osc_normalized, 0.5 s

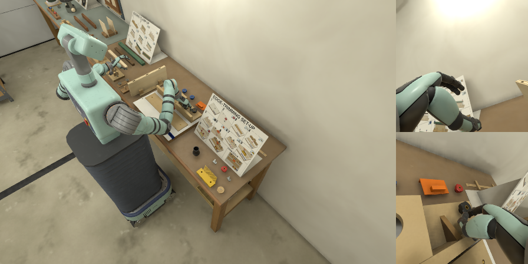R 471 -59 76, -7 12 -99, 49 -86 -14, 0, tips 27 65 79, 15 90 103, 5 34 54. L 389 492 173, 77 -20 -61, -64 -30 -71, 60, tips 12 -3 104, 18 -76 105, 4 -76 105. Base. Camera -146 -907 1182, 40 46 -80, 75 -66 0

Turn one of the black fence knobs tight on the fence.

[0.131, -0.120, -0.003, 0.000, 0.000, 0.000, 1.00, 0.000, 0.000, 0.000, 0.036, -0.001, -0.006, 0.000, 0.000, 0.000, 0.010, 0.003, -0.005, 0.000, 0.000, 0.000, -0.50, 0.000, 0.000, 0.000, 0.000, 0.000, 0.000, 0.000, 0.000, 0.000, 0.000, 0.002, 0.001]
